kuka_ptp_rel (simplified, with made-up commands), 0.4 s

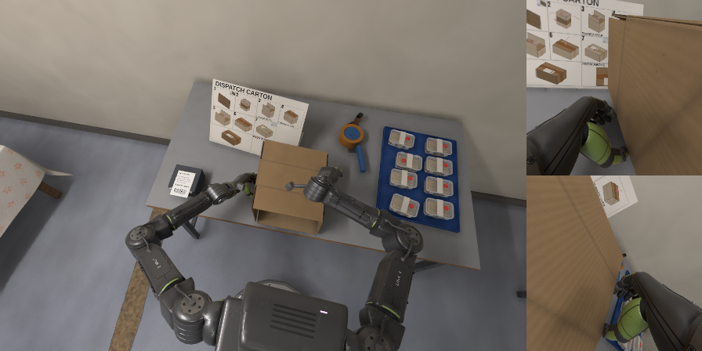R joints 80 24 -78 98 37 -105 58, 549 -128 984, 0 -40 -92, 100 -6 2, 58, tips 14 11 125, 20 84 125, 4 84 125, -12 85 122, -27 86 109. L joints 56 52 -76 94 66 -27 61, 548 150 850, -1 -66 -75, -100 -4 5, 56, tips 15 -13 124, 20 -83 125, 4 -83 125, -12 -85 122, -27 -87 109. Torso joints 419. Base. Camera 81 44 1977, 43 7 -90, 16 -99 0

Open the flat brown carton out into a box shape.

R: PTP_REL {A1 1.64, A2 -8.19, A3 -5.13, A4 -6.34, A5 -2.04, A6 -3.94, A7 -0.39}
L: PTP_REL {A1 -1.04, A2 0.67, A3 -0.99, A4 -2.84, A5 15.28, A6 6.18, A7 -12.35}
L: GRIP(59.4)
L: SET_thumb({thumb_x 0.1, thumb_y 1.2, thumb_z -0.1})
L: SET_index({index_x -0.2, index_y -1.2, index_z 0.2})
L: SET_middle({middle_x -0.1, middle_y -1.0, middle_z 0.1})
